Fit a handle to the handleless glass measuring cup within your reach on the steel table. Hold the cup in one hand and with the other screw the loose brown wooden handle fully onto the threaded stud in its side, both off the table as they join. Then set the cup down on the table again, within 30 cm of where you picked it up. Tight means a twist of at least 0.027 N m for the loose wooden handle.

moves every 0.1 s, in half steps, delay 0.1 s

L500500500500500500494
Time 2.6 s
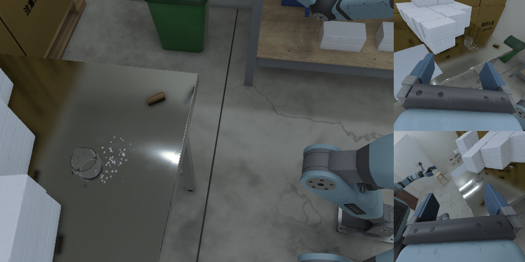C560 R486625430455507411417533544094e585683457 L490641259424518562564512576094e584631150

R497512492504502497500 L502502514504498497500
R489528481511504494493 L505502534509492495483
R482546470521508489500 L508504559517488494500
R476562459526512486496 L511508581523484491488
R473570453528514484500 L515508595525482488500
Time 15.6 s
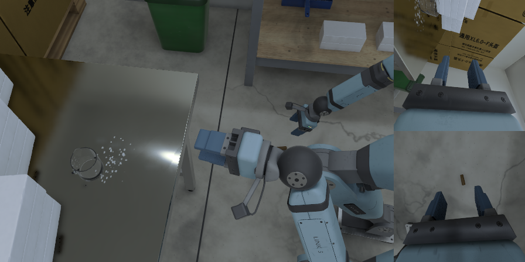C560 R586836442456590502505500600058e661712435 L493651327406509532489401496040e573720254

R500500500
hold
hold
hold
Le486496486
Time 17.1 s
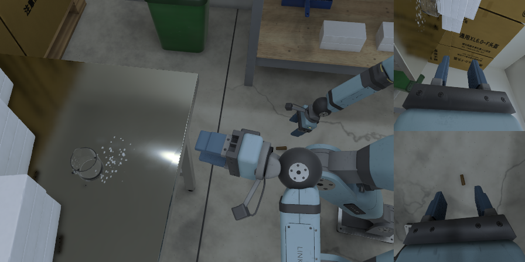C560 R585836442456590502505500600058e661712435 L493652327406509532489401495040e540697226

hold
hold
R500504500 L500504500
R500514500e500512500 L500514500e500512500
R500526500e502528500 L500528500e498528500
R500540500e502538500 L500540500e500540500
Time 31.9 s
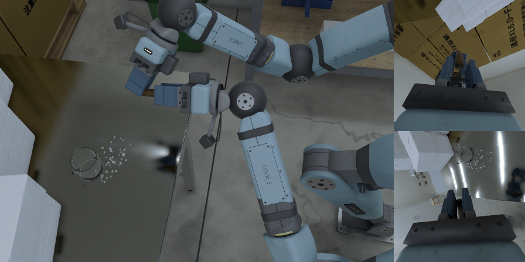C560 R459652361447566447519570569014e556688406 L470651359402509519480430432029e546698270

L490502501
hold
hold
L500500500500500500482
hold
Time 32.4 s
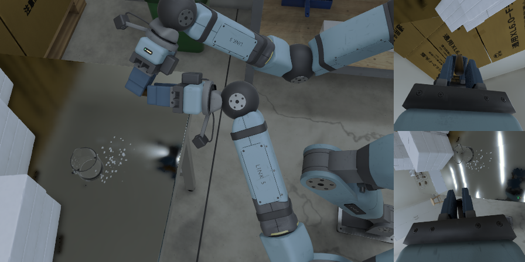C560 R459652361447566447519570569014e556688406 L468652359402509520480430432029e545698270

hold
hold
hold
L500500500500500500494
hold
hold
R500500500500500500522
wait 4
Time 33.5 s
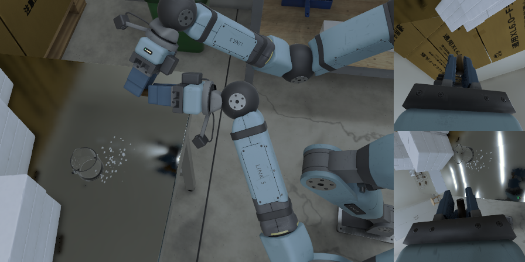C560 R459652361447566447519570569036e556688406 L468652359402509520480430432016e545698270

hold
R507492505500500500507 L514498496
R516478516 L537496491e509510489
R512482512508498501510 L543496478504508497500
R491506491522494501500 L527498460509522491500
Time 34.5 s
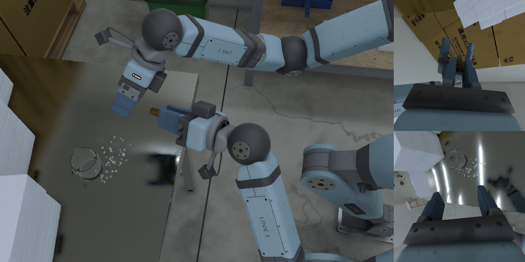C560 R451660353449579466510544589069e549679407 L475651342416517552449443436016e546700242

R456542460533492503500e462442514 L498498446512534486500
R456544462533492503507e464444499 L498498446512534486500
R458542459533492503500e462438491 L498498444514534486500
R460540461533492503507e465440481 L500498445514534486500
R463536465529492504500e468444474 L502498445512534486500
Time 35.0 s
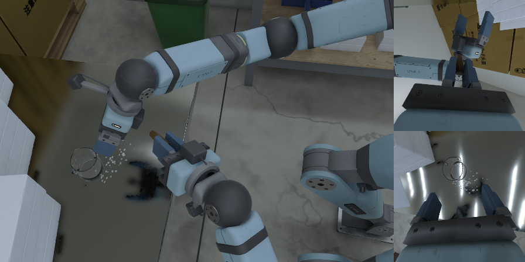C560 R440671343448585487502517599091e540666408 L475651328437518576426458448016e544692218

R469530470523492503500e472448476 L502498445512534486500
R477520477516496502500e481460476 L501498447512532486500
R486512486510498501500e490476483 L500500456510526488500
L499500466507520491500e498440446
L499500480512510482500e500466470
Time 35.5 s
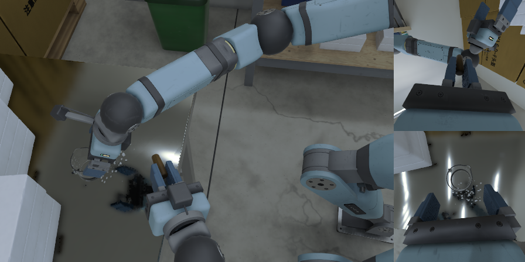C560 R434677337447585499498500600091e534654401 L475650314462515591410472467016e542671191

L499498492517500461500
L500500498523492436500
L500500502530488415500
L500500502535486404500
L500500500536484400500
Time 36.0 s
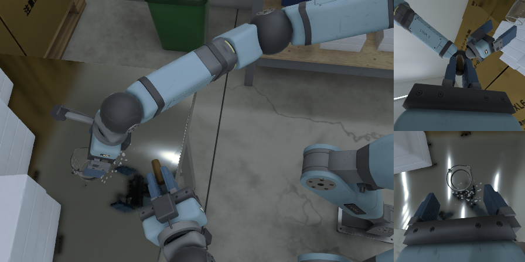C560 R434677337447585499498500600091e534654401 L475650313466514593412531464016e542668187

L500502500536484400500
L500500500536486400500e503508506
L500500500536486400500
L500500500536486400500
L500500500536484400500
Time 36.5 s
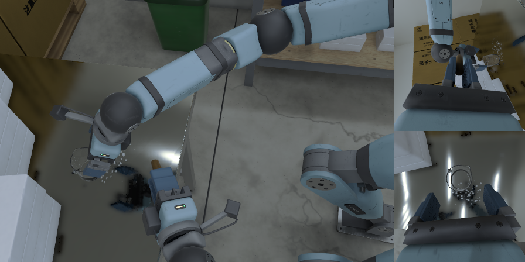C560 R434677338447585499498500600091e534653401 L475650313466514593493598483016e544672189

L500500500536484400500
L502500500534486410500
L500500500528488425500
L500500502519492451500e500504502
L500500500509498479500
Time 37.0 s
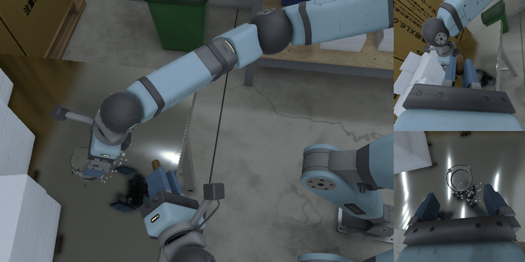C560 R434677337447585499498500600091e534654401 L475650313466514593563577512016e545675191

hold
hold
hold
R492514501
R482530501
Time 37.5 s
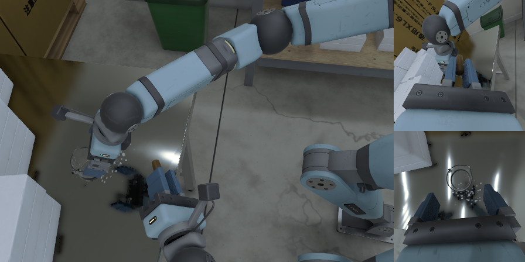C560 R434677337447585499498500600091e534654401 L475650313466513593565575513016e545675191

R472546500
R465554499500500500495
R468554501e495492466
R472546500500502500493e496484472
R478532501e497486476
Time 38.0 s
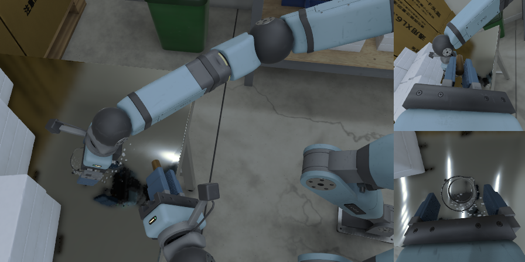C560 R426690338448585499498500600084e533653394 L475650313466513593565575513016e545675191

R486522500
R492512501
R498504500
hold
hold
R500500500500500502471
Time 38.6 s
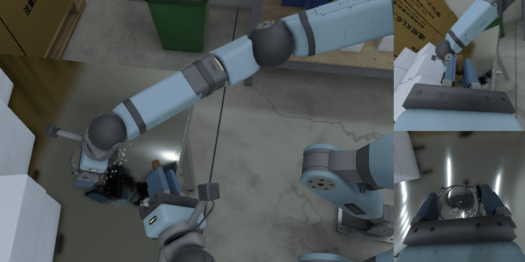C560 R423694338448585499498500600084e533651390 L475650313466513593565575512016e545675191

hold
hold
hold
R500496500
R502476500500500498494
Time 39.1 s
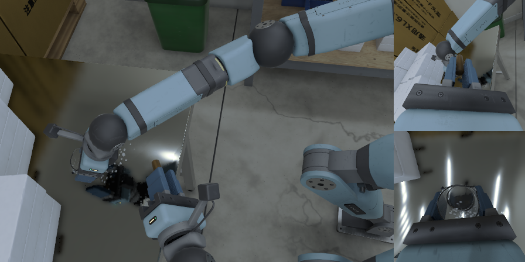C560 R423694338447585499498500600061e533652390 L475650313466513593565575512016e545675191

R502450502
R504420501500498500500
R508402503500496500500
R519408507498486500500
R530426510496474501500
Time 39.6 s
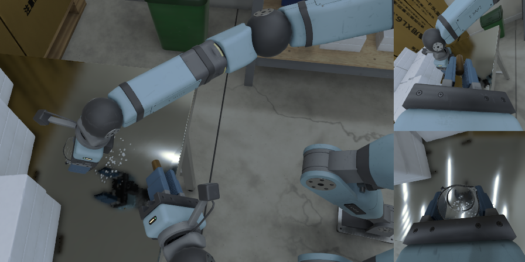C560 R425675338447585498495500600061e531645398 L475650313466513593565575513016e545675191

R536456511496466501500
R538480511496462501500
R538492511494460501500
R538492511494460501500
R540492511496462501500
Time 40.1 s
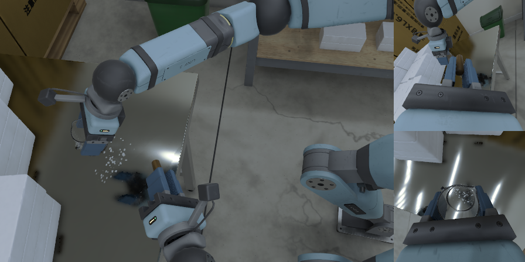C560 R434666341450584479466503594061e534647412 L475650312466513593565575512016e545675191

R540492511496462501500
R540492511494462499500e519522536
R540492512494462499500 L499500504
R540492513496462501500 L494502517
R538490511496462501500 L488504532
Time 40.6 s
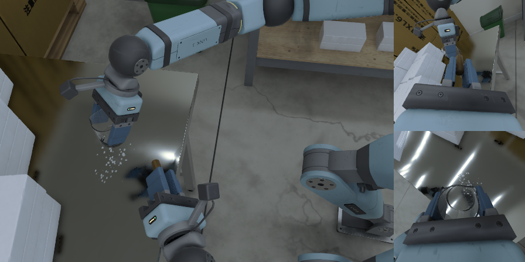C560 R445664344461582459435507576061e538652423 L475650313466513593565575512016e545675191

R538490513496462501500 L484506543
R540490512494462501500 L482508547500498498500
R538490513494464501500 L484506547
R538492511496466501500 L484506547
R527494508498474500500 L486506540
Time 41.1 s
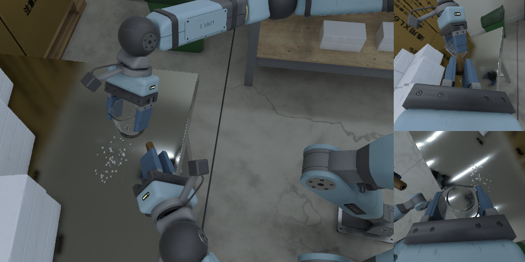C560 R457661347479579443411509544061e543655432 L471652325466514593565575513016e538678204

R519494505498482498500 L486506532
R510496503 L495502519
R504500501500498500500
R500500500 L500500500
hold
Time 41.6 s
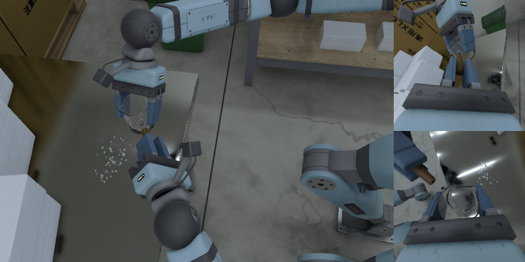C560 R461660349486579440406509534061e543655433 L469652331466514593565575513016e536679209

hold
L497502507500502500500
L494506513
L492506515
L492506513
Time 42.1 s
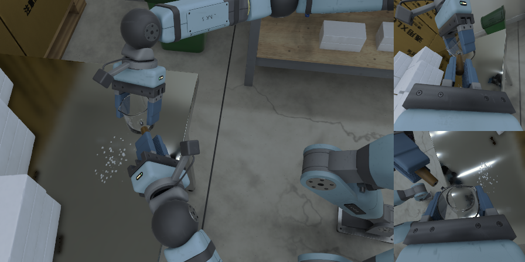C560 R460660349486579440406509534061e543655433 L468653333467514593565575512016e535680211

L495502511
L497500507
L497500505498500500504
L497500505
L499502504500500500500
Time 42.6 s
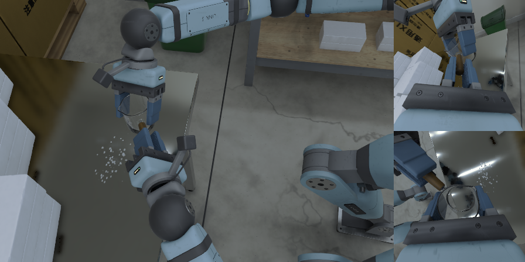C560 R460660349486579440407509534061e543655433 L467654335467514593565575512016e534680213

hold
hold
hold
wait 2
L498500502484508543500
L498500502470514585500
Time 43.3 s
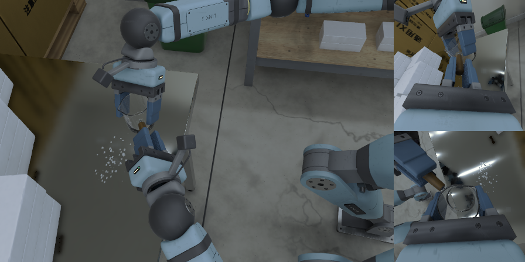C560 R460660349486579440407509534061e543655433 L467654335467514593562578510016e534680213

L499500504465514598500e481462478
L501500504466514600500
L500500502464516600500
L498500502464516600500
L498500502464516600500
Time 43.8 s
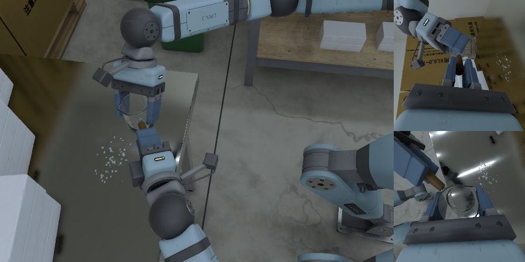C560 R460660349486579440407509534061e543655433 L467654336467514593474594477016e530671208

L498500502464516600500
L498500502464514600500e484458486
L501500504464514600500
L501500504464516600500
L500500502464516600500
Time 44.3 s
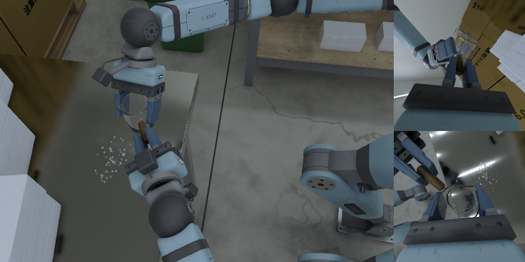C560 R460660349486579440407509534061e543655433 L466654336467514593409522464016e526661203

L498500502464516600500
L501500504464516602500
L501500504464516602500
L501500504464516600500
L501500504464516600500
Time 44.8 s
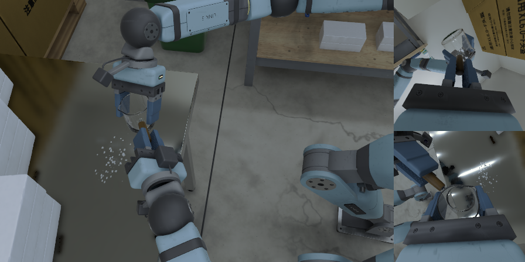C560 R460660349486579440406509534061e543655433 L466654336467514593431429486016e522649201

L501500504464516600500
L501500504464516600500
L501500504464516600500
L501500504464516600500
L501500504466516600500
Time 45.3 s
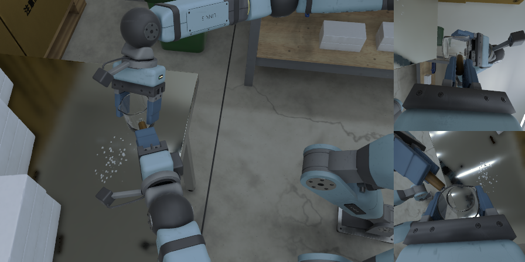C560 R460660349486579440406509534061e543655433 L466654336467514593518404521016e518636200

L501500504466516600500
L500500502464516600500
L501500504464516602500
L501500504466516600500
L501502504466516600500
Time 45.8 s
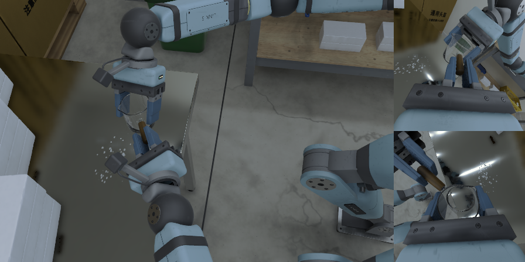C560 R460660349486579440407509534061e543655433 L466654336467514593588470536016e518633200

L500502502464516600500
L500502502464516600500
L499500504466516600500
L499500504466516600500
L498500502464516602500
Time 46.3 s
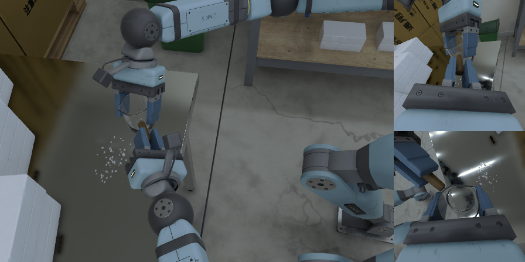C560 R460660349486579440407509535061e543655433 L466654336467514593575564517016e518633200

L500500502464516602500
L500500502467514594500
L498500502480508557500
L498500502493504519500
hold
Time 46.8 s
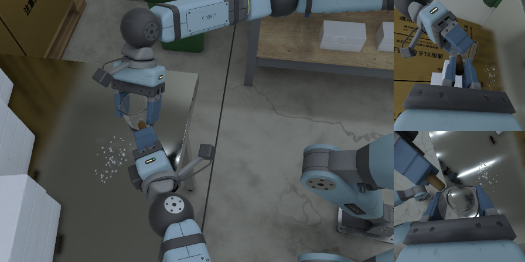C560 R460660349486579440407509535061e543655433 L466654336467514593513599490016e517632201

hold
L498500502500500502510
L498500502500500502509
hold
hold
L502500500507496477500
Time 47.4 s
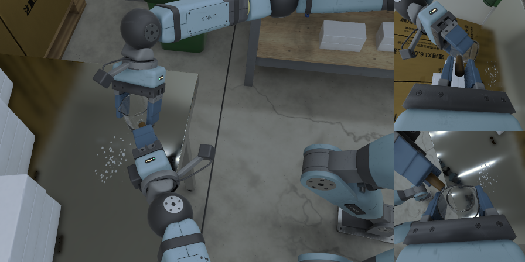C560 R460660349486579440406509534061e543655433 L466654336467514593511599489025e517632201

L502500500522490438500
L500500500530486413500
L500502500533486404500
L500500500535486404500
L500500500535486404500
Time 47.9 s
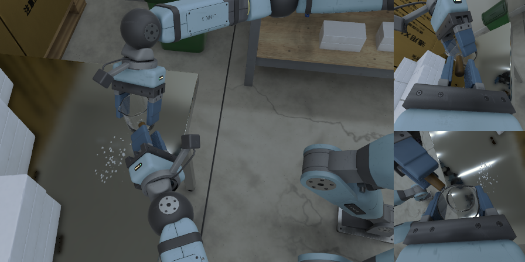C560 R460660349486579440406509534061e543655433 L466654336467514593565576511025e517632201

L498498500533486404500
L500500500533486406500
L502500500533484406500
L500500500533484404500
L500500500533486404500
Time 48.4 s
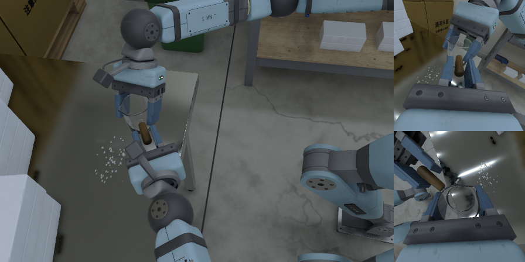C560 R460660349486579440406509534061e543655433 L466654336467514593591479536025e518633201

L500500500533486404500
L500500500533486404500
L500500500533486406500
L500500500533484406500
L500500500533484404500
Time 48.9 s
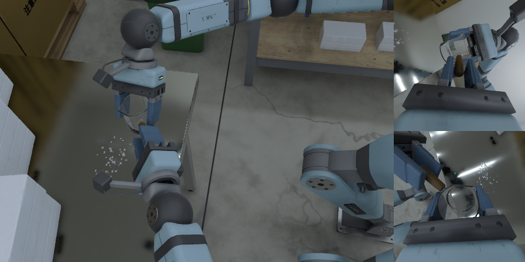C560 R460660349486579440406509534061e543655433 L466654336467514593529408525025e518634201

L500500500535486404500
L500500500535486406500
L500500500533486406500e506528501
L500500500533486404500e512548500
L500500500533486404500
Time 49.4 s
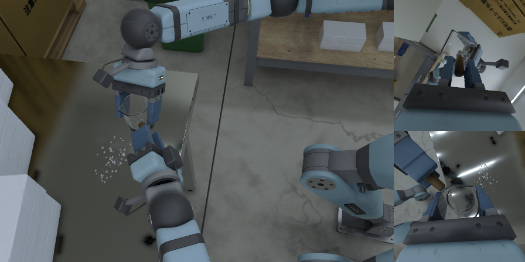C560 R460660349486579440406509534061e543655433 L466654336467514593449414495025e519638201

L500500500533486404500
L500500500533484404500
L502500500533484406500
L500500500535486404500
L500500500535486404500
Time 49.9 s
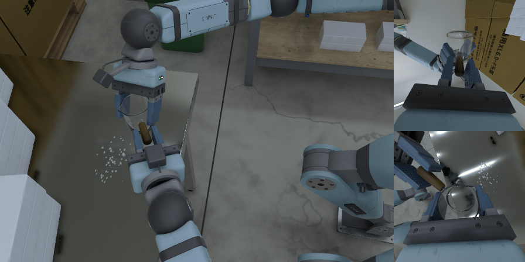C560 R460660349486579440406509534061e543655433 L466654336467515593406503466025e524656203

L500500500533484404500
L500500502533484404500
L500500500535486404500
L500500500535486404500
L500500500535484404500
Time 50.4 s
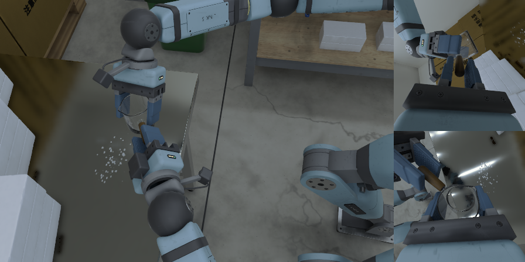C560 R460660349486579440406509534061e543655433 L466654336467515593447579469025e527665206

L500500500533484404500e512532514
L500500500535486404500
L500500502535486404500
L500500500530486415500
L500500500523490432500
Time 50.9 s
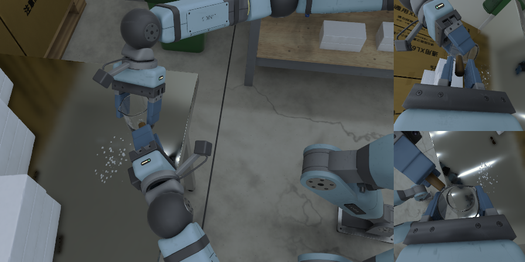C560 R460660349486579440406509534061e543655433 L466654336467514593543590501025e532676211

L500500500516494455500e505510507
hold
hold
hold
L500500500500500500486
hold
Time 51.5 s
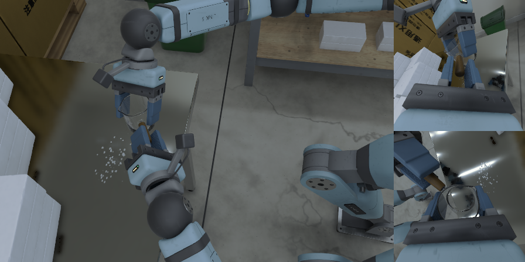C560 R460660349486579440406509534061e543655433 L466654336467514593565575512025e532677212

hold
hold
hold
hold
L500500500491502523494
L500500500477508564500
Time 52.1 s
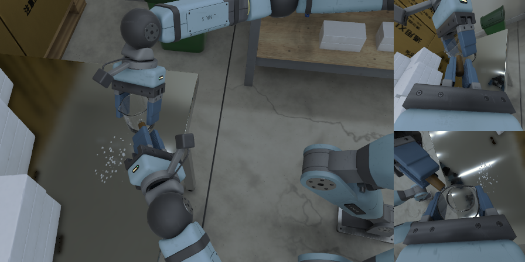C560 R460660349486579440406509534061e543655433 L466654336467514593560579509016e532677212

L500500500468514589500
L500500500465516598500
L500500500465516598500e483460480
L500500500465516598500
L500500500464516600500
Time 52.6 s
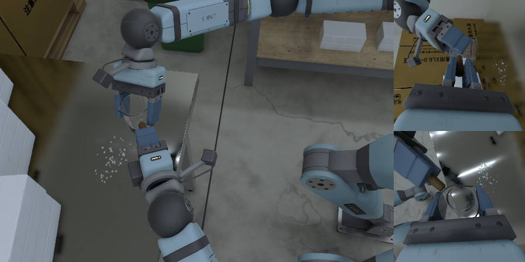C560 R460660349486579440407509534061e543655433 L466654336467514593483596480016e529670208

L500500500464514600500e486462484
L500500500465514598500
L500498500465516598500
L500500502464516600500
L500500502464516600500e484456488
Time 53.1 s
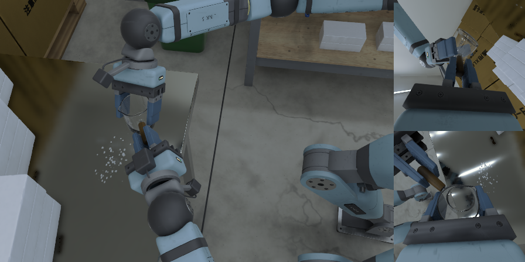C560 R460660349486579440407509534061e543655433 L466654336467514593412531464016e525659204

L502500500465516598500
L500498500465516598500e484448490
L500500500466514600500e483442492
R500500500500498500500 L502500502464514600500
L500500502463516598500
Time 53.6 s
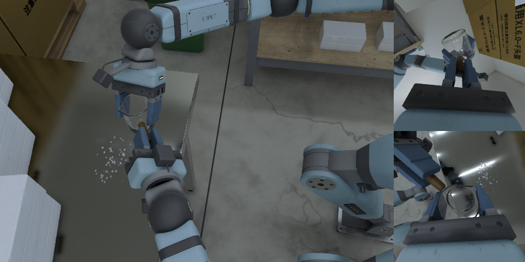C560 R460660349486579440406510534061e543655433 L466654336466514593431429486016e520644201

L500500500465516598500
L502500500465516598500
L502500500465516598500
L500500500463516598500
L500500502465514598500
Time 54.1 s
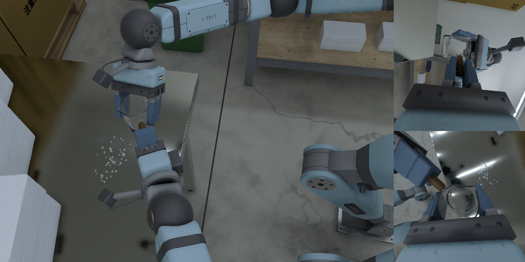C560 R460660349486579440406510534061e543655433 L466654336467514593519404521016e518634201

L500500500465514598500
L500500500465516598500
L500498500465516598500
L500500502465516598500
L500500500465516598500
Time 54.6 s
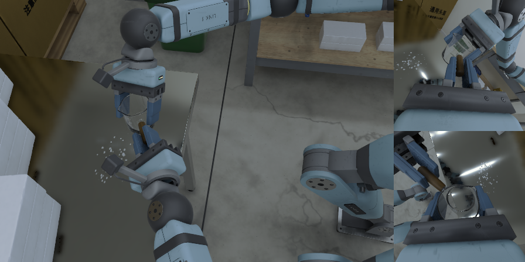C560 R460660349486579440406509534061e543655433 L466654336467515593585461536016e517633201

L500500500465516598500
L500498500465516598500
L500498502467516598500
L500500502467516598500
L500500500465516598500
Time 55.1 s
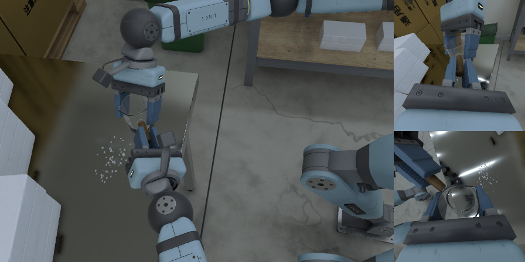C560 R460660349486579440406510534061e543655433 L466654337467514593574565517016e517633201

L500500500465516598500
L502500500465516598500
L500500500472512575500
L500500500487506534500
hold
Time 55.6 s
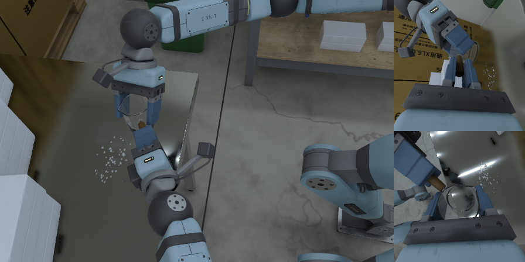C560 R460660349486579440406510534061e543655433 L466654337467514593513599489016e517631201

L500500500500500500500
hold
L500500500500500500510
L500500500500500500509
hold
hold
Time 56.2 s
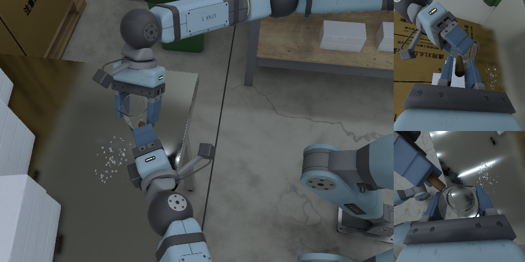C560 R460660349486579440406509534061e543655433 L466654337467514593511599489025e517631201

L500500500507498477500
L500500500522492438500
L500500500532486413500
L500500500533484404500
L500500500533486404500
